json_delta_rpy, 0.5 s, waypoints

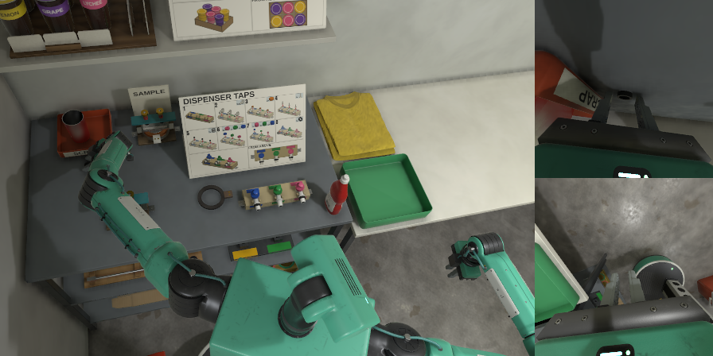R 452 -477 168, -1 0 -100, -95 -30 0, 17. L 514 864 16, -18 68 -71, -97 -26 0, 40. Base. Camera -205 86 1453, 53 6 -85, 28 -96 10

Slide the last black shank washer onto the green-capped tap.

{"right": {"position": {"x": 0.0, "y": 0.2, "z": 0.1}}, "left": {"position": {"x": -0.7, "y": -0.2, "z": 0.4}, "grip": 0.13}}
